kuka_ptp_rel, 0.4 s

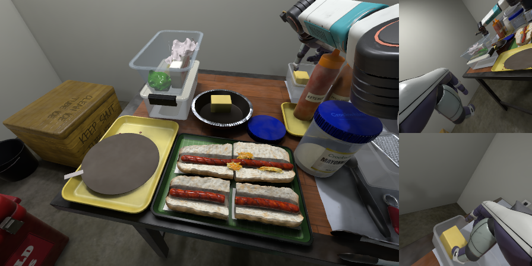R joints 106 4 -116 18 71 -69 87, 841 -250 861, 22 -5 -97, 45 -88 15, 38, tips 15 8 122, 15 86 123, 6 36 87, -8 31 79, -18 32 70. L joints 124 112 -95 96 -52 69 127, 398 538 923, 30 -20 -93, -77 52 -36, 10, tips 15 -27 122, 15 -68 123, 6 -36 87, -9 -31 78, -19 -32 70. Torso joints 225. Camera 175 15 1131, 69 13 -71, 18 -98 0

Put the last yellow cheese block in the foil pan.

R: PTP_REL {A1 -4.30, A2 -2.80, A3 0.94, A4 -6.39, A5 -0.88, A6 2.94, A7 -1.26}
R: GRIP(38.9)
L: PTP_REL {A1 -0.03, A2 -0.15, A3 -0.08, A4 -0.07, A5 -0.02, A6 -0.09, A7 0.03}
L: GRIP(10.2)
